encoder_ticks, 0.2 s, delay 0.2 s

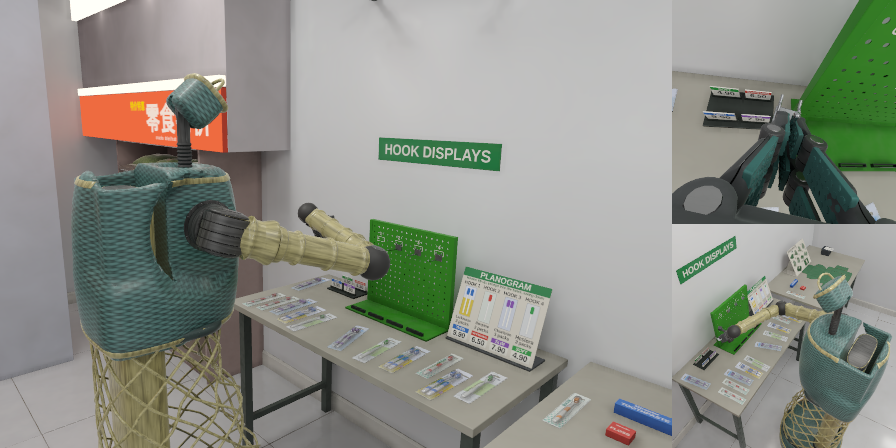R joints 72 13 102 103 33 101 86, 771 152 243, 65 -8 -75, -13 -99 0, 2. Torso joints 694. Base. Camera -499 -1481 798, 59 78 -21, 80 -60 2
2870,2190,3209,3222,2420,3202,3024,2,694,0,0,2048

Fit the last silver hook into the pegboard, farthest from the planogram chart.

2889,2333,3254,3315,2481,3127,2898,0,695,0,0,2048
